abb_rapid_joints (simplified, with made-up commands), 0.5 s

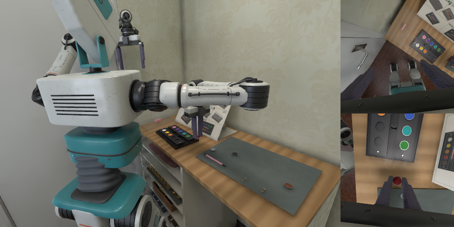R joints 58 88 -61 133 -93 89 1, 305 -354 78, 0 0 -100, 69 -72 0, 25. L joints 135 6 -99 56 -49 111 -125, 439 37 436, 0 0 -100, 0 -100 0, 128. Torso joints 349. Base. Camera -470 -430 480, 91 26 -33, 25 -97 -7
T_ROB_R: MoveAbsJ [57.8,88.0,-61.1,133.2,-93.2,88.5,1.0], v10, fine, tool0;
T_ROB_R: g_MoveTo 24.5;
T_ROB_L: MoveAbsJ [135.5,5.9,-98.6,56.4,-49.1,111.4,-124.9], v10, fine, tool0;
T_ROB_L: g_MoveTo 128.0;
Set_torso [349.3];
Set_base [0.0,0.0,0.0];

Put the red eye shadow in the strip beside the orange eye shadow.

T_ROB_R: MoveAbsJ [64.1,58.3,-65.8,128.9,-99.4,99.6,23.1], v300, fine, tool0;
T_ROB_R: g_MoveTo 15.0;
T_ROB_L: MoveAbsJ [135.4,6.1,-98.6,56.9,-49.1,111.2,-124.7], v10, fine, tool0;
Set_torso [351.0];
